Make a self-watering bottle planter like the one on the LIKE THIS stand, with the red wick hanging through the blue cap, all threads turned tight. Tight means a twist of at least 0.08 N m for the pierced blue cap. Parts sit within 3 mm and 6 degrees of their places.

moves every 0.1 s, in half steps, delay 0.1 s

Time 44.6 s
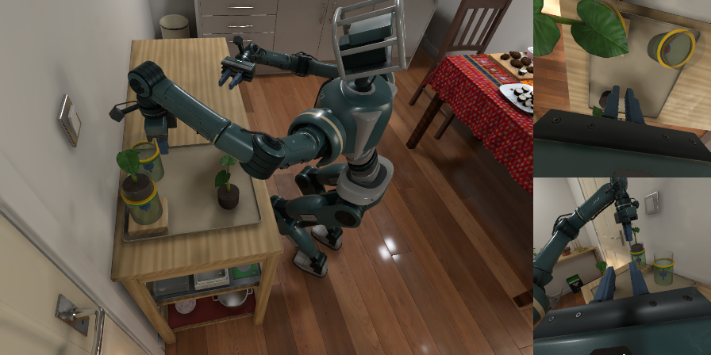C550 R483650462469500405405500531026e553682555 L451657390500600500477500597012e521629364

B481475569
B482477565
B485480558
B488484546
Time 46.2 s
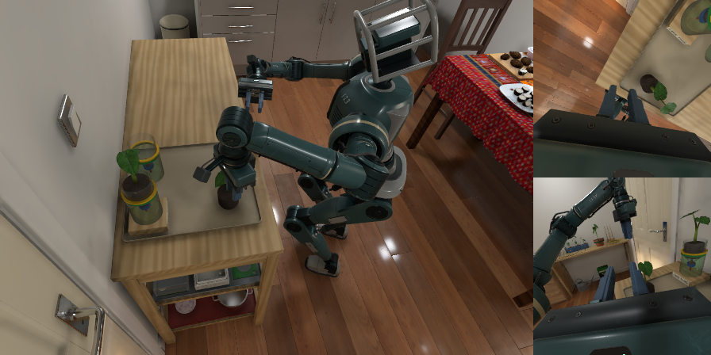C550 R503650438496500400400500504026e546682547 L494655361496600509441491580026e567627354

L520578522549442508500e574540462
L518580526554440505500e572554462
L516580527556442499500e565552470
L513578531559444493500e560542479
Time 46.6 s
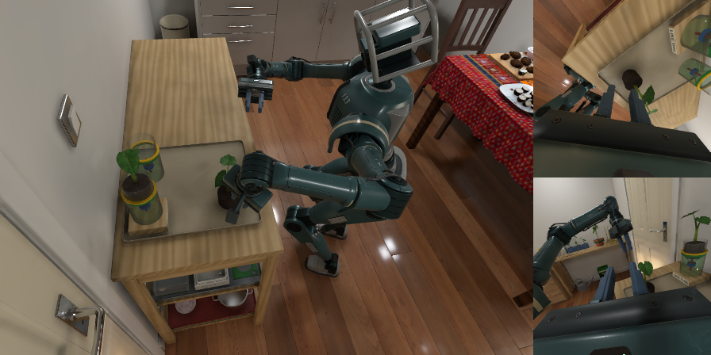C550 R503650438496500400400500504026e546682547 L498672367481589541416464540026e582637347

L509574537561448489500e549530488
L502570546562452485500
L491560557562454479500
L480546567564458476500
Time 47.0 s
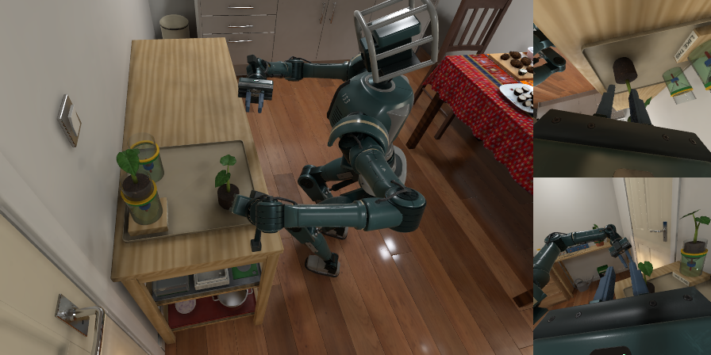C550 R504650438496500400400500504026e546682547 L498686377469566569406467490026e590643344

L476532566567464474500
L477518556565470474500
L482510543548480480500
L487506531527490488500
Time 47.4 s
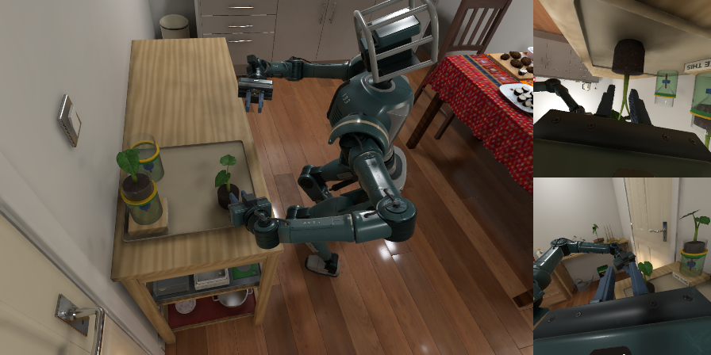C550 R503650438496500400400500504026e546682547 L493691389462537585408496460026e587650342

L492504517
hold
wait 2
L500500500500500500500
hold
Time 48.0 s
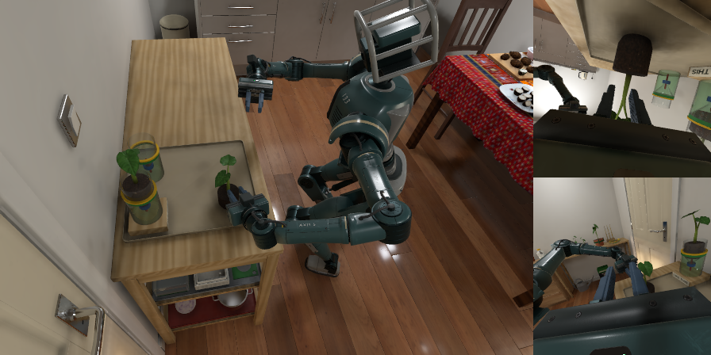C550 R503650438496500400400500504026e546682547 L492691392461534586409500459026e586651342

hold
L485508511
L472516522
L471518528
L482514526
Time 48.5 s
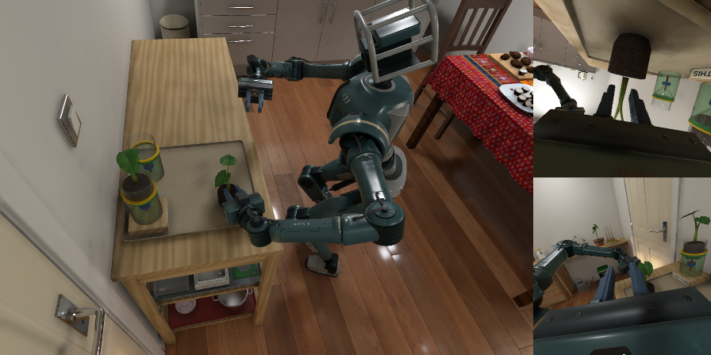C550 R503650438496500400400500504026e546682547 L488694395461534586409500459026e581653342

L490510523
L492508517
hold
hold
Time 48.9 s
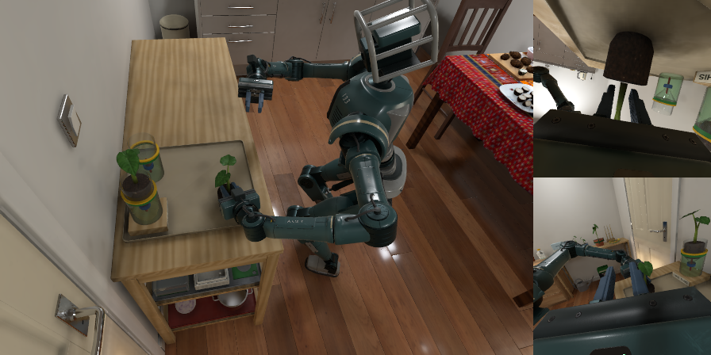C550 R503650438496500400400500504026e546682547 L486695399461534586409500459026e578654342

L500500500500500500483
L500500500
hold
hold
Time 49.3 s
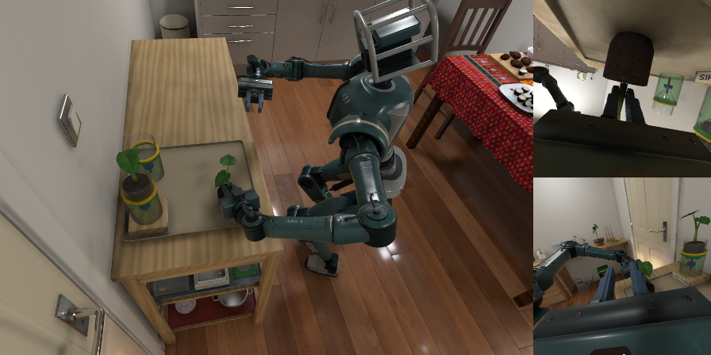C550 R503650438496500400400500504026e546682547 L486695399461534586409500459011e578654342

L500496500
L496478502
L490456505
L473434512
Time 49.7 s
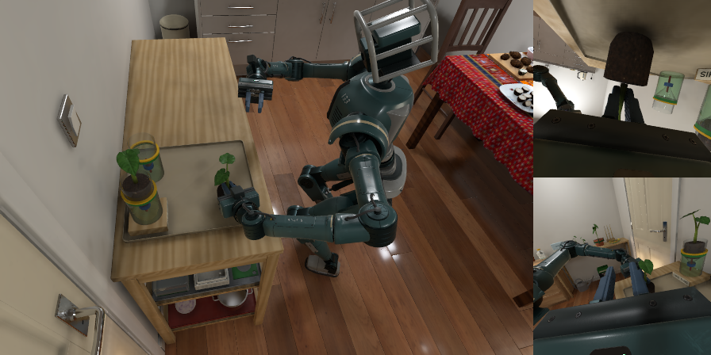C550 R503650438496500400400500504026e546682547 L485691399461534586409500459011e579654342

L454418520
L440414525500490500500
L435418526498480500500
L434418524498476500500
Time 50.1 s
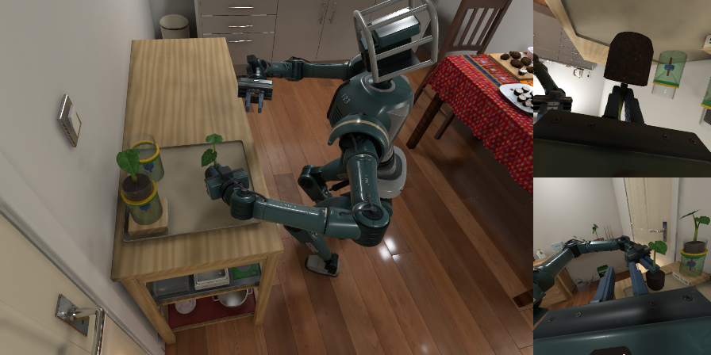C550 R503650438496500400400500504026e546682547 L473674404455535582412500452011e572655343

L431418526500476500500
L431420530500478500500
L431422530500478500500
L421430529500476500500e389582546
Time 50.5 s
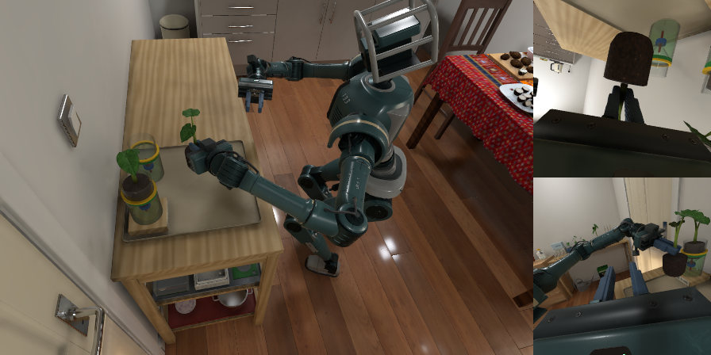C550 R504650438496500400400500504026e546682547 L459657410443536574421500439011e556665346

L413440530500474502500e386560564
L406458538500474502500e398528569
L402478540500474502500e416514569
L400494539500474504500
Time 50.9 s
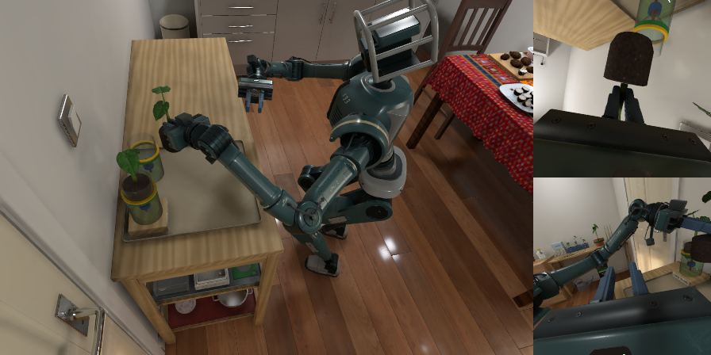C550 R503650438496500400400500504026e546682547 L439648417430536562434500425011e534674361

L404506538500474502500
L415512533500476502500
L429510526500478504500
L448508518500484504500
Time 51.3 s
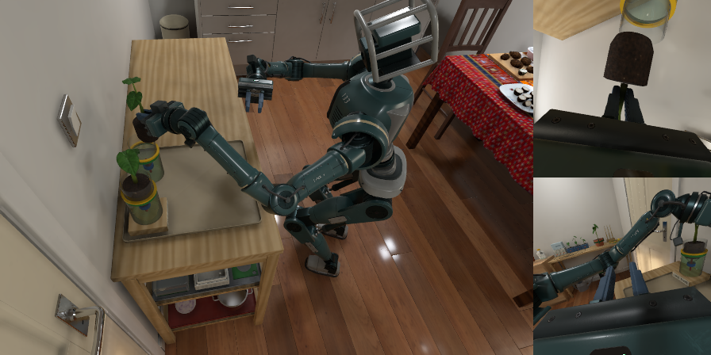C550 R503650438496500400400500504026e546682547 L421650424420535549448500415011e522674374

L465506513
L481504506
hold
L500500498
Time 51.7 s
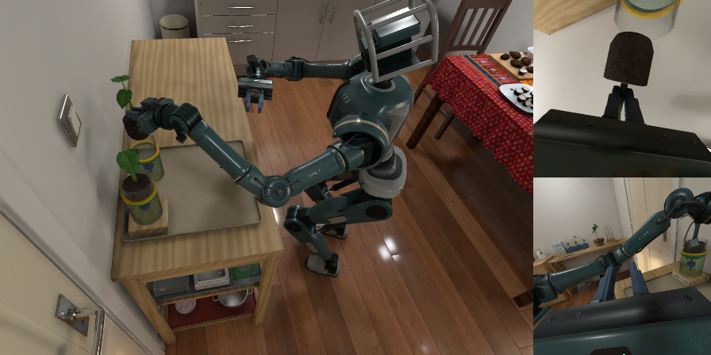C550 R503650438496500400400500504026e546682547 L416650426418534546451500413011e519673378

hold
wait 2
L501504494
L501510490
L503518488
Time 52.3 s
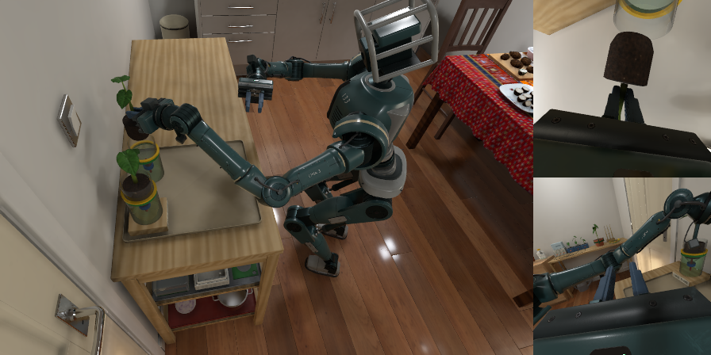C550 R503650438496500400400500504026e546682547 L416651425418534546451499413011e520674377

L503526492
L503538494
L500544498
L500548500
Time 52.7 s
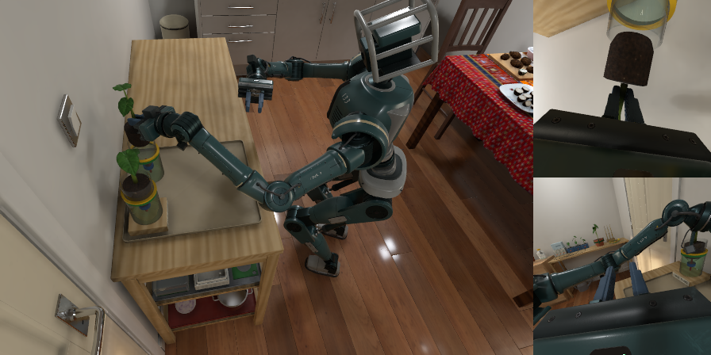C550 R503650438496500400400500504026e546682547 L416658423418534546451499413011e522677374

L500548500
L502548500
L502548500
L500540500
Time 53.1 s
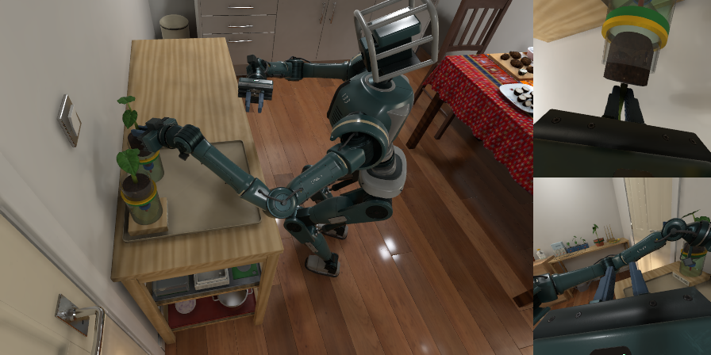C550 R503650438496500400400500504026e546682547 L416668423418534546451499413011e525682372

L500528500
L500518500
L500512500
L500508500
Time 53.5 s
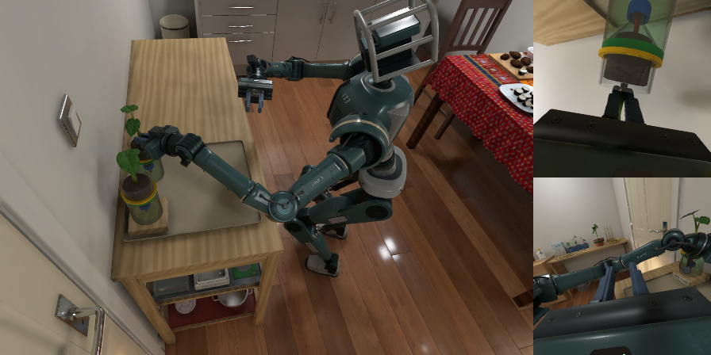C550 R504650438496500400400500504026e546682547 L416673423418533546451499413011e526683371

hold
hold
hold
L500500500500500500500
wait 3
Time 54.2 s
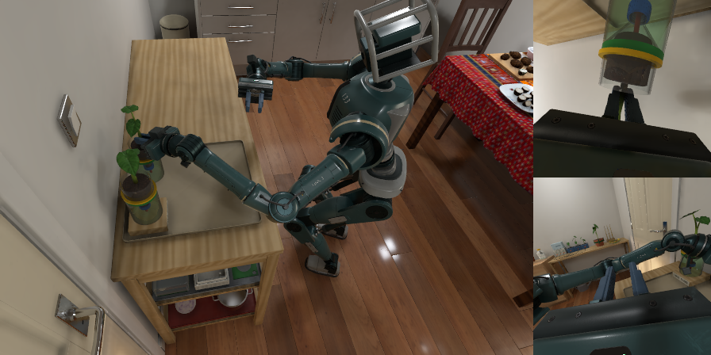C550 R503650438496500400400500504026e546682547 L417673423418533546451499413011e526683371

L500500500
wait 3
L500502500500500500521
hold
hold
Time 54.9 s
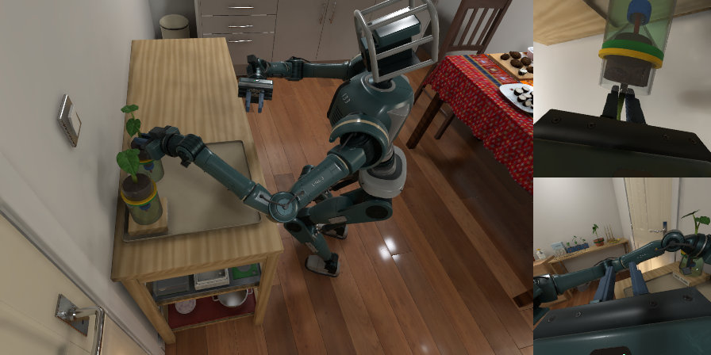C550 R503650438496500400400500504026e546682547 L417674423418533546451499413023e526683371

hold
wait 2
L502498498
L515496491500500498500
L532492481
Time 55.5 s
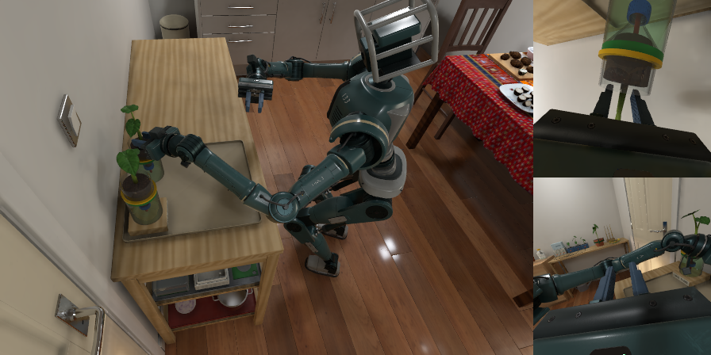C550 R503650438496500400400500504026e546682547 L417673423418533546451499413032e527683370

L553482469
L568476462500502498500
L572472458
L568472460
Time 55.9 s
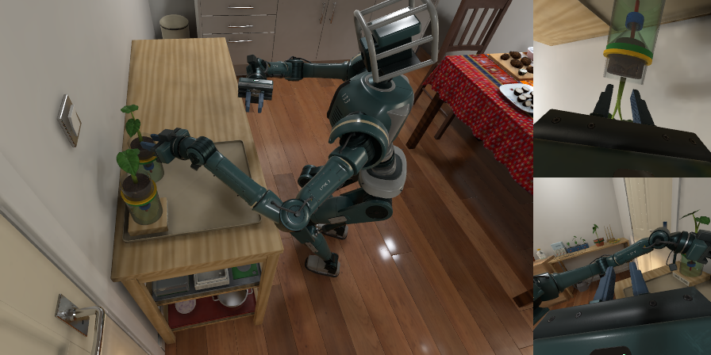C550 R503650438496500400400500504026e546682547 L429669416418534547450499413032e538679358

L555478467
L540484477
L519492490
hold
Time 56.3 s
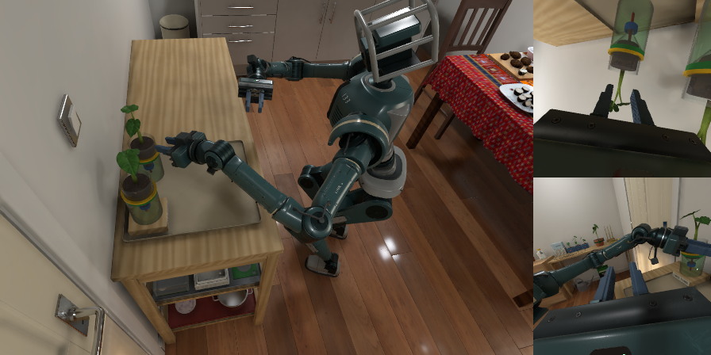C550 R504650438496500400400500504026e546682547 L440665410418534547450499413032e546674351

L500502500
hold
hold
hold
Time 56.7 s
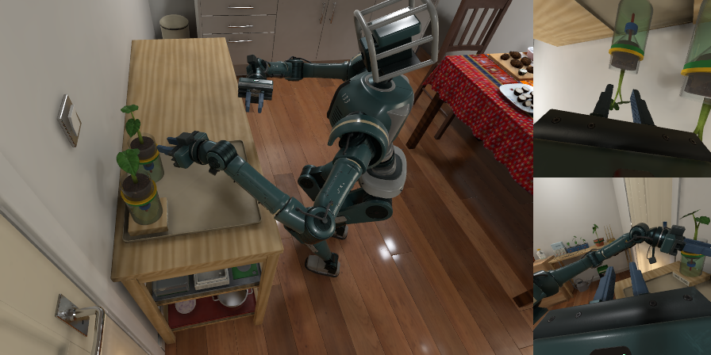C550 R504650438496500400400500504026e546682547 L440665410418534547450499413032e547674351

hold
hold
hold
hold
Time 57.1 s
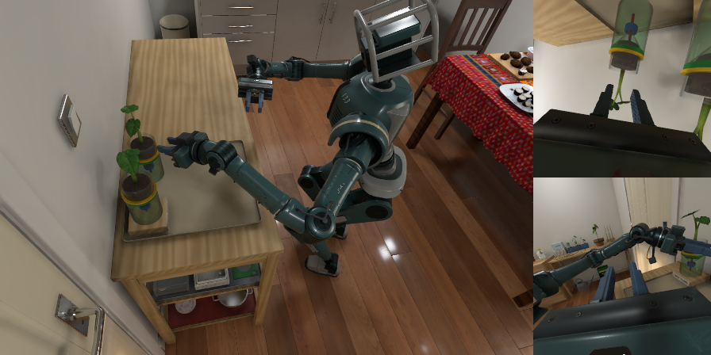C550 R503650438496500400400500504026e546682547 L440665410418534547450499413032e546674351

hold
hold
hold
hold
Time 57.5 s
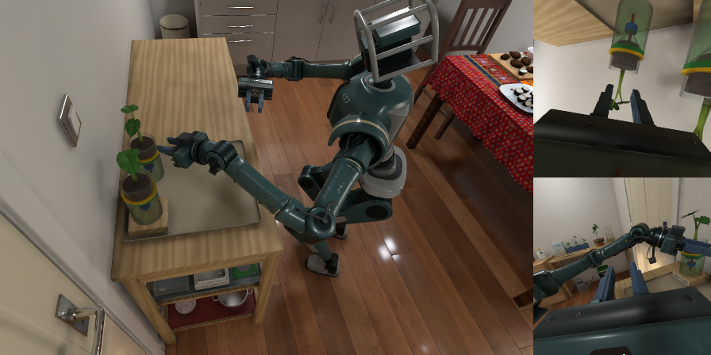C550 R503650438496500400400500504026e546682547 L440665410418534547450499413032e546674351

done
